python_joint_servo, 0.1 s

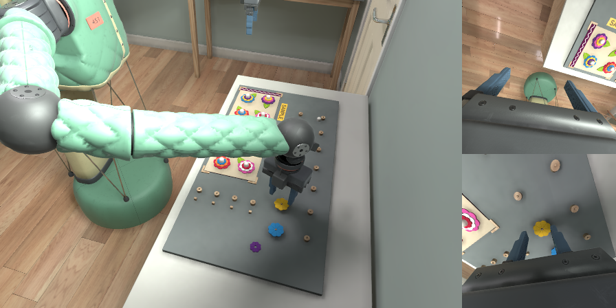R joints 102 55 -115 84 -81 76 -39, 868 -482 55, 0 0 -100, 91 -42 0, 45. L joints 94 49 -84 118 -84 96 -110, 668 176 208, 0 0 -100, 0 -100 0, 110. Torso joints 580. Camera 839 -1006 739, -14 68 -72, 98 21 0
right.servo_j([1.786, 0.953, -2.007, 1.461, -1.420, 1.323, -0.672])
right.gripper.move(0.045)
left.servo_j([1.641, 0.862, -1.466, 2.067, -1.464, 1.684, -1.927])
left.gripper.move(0.110)
torso.move(0.580)

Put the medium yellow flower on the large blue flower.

right.servo_j([1.781, 0.948, -2.014, 1.445, -1.421, 1.311, -0.683])
